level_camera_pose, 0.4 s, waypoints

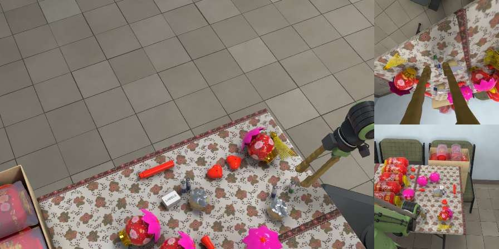R 305 1345 823, -49 87 -9, 17 0 -99, 32. Camera 1430, -1 80 60, 100 1 0
R576836456451587491517500401032

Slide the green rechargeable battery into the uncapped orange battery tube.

R570845455451587492517500401032
